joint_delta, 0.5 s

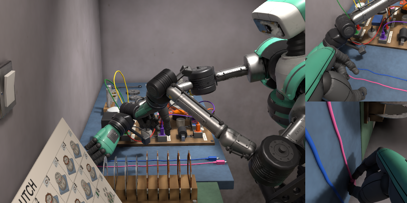R joints 89 1 -88 46 82 -24 -66, 734 127 6, 76 3 -64, -4 100 0, 2, tips 15 34 124, 16 59 125, 6 44 65, -10 42 58, -21 41 53. L joints 66 49 -33 99 97 -88 -3, 502 163 133, -29 -23 -93, -64 77 1, 17, tips 15 -25 124, 15 -69 125, 6 -44 74, -10 -40 66, -22 -39 60. Torso joints 191. Base. Camera 514 1379 591, 1 -96 -29, -100 -1 -2

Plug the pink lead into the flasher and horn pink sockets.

R501502498504497501506498t501504499i501496499m500500500r500500501l500500501 L576557385500565565488501t500500500i500500500m500501500r500500500l500500500 B500500500
